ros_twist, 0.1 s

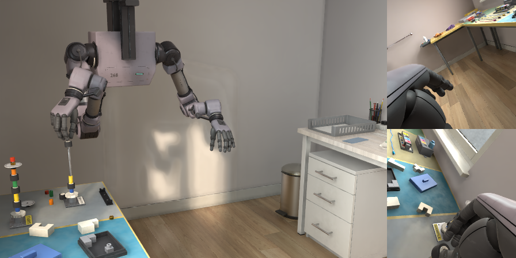R 511 -351 1015, 3 -2 -100, 68 -73 3, 13, tips 15 33 124, 22 61 125, 5 61 126, -11 40 66, -27 38 60. L 403 307 861, 21 -17 -96, -97 4 -22, 96, tips 15 12 123, 26 -105 124, 5 -106 125, -16 -106 122, -40 -102 103. Base. Camera 2037 -574 1379, -88 41 -22, 42 91 0

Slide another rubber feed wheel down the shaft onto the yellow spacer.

right_twist: {linear: {x: -0.001, y: -0.001, z: -0.025}, angular: {x: -0.05, y: 0.05, z: 0.00}}
right_gripper: {position: 0.013}
right_thumb: {thumb_x: 0.000, thumb_y: 0.000, thumb_z: 0.000}
right_index: {index_x: 0.000, index_y: 0.000, index_z: 0.000}
right_middle: {middle_x: 0.000, middle_y: 0.000, middle_z: 0.000}
right_ring: {ring_x: 0.000, ring_y: 0.000, ring_z: 0.000}
right_little: {little_x: 0.000, little_y: 0.000, little_z: 0.000}
left_twist: {linear: {x: 0.000, y: 0.000, z: 0.000}, angular: {x: 0.00, y: 0.00, z: 0.00}}
left_gripper: {position: 0.096}
left_thumb: {thumb_x: 0.000, thumb_y: 0.000, thumb_z: 0.000}
left_index: {index_x: 0.000, index_y: 0.000, index_z: 0.000}
left_middle: {middle_x: 0.000, middle_y: 0.000, middle_z: 0.000}
left_ring: {ring_x: 0.000, ring_y: 0.000, ring_z: 0.000}
left_little: {little_x: 0.000, little_y: 0.000, little_z: 0.000}
cmd_vel: {linear: {x: 0.000, y: 0.000}, angular: {z: 0.00}}
